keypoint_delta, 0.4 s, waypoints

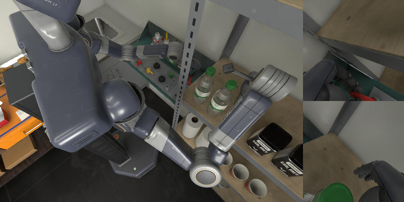R 315 514 309, 0 100 0, 58 0 81, 96, tips 15 -12 123, 21 106 124, 4 106 125, -13 107 122, -28 104 102. L 189 727 567, 0 100 0, -98 0 -21, 6, tips 15 -33 125, 24 -54 126, 7 -54 126, -10 -40 66, -21 -39 60. Base. Camera 1744, -6 87 49, 100 7 0

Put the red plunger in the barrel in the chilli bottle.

R500500500500500500500500500 L499484502505501501493501499t501488497i498502499m499507498r500500497l501500497 B500500500
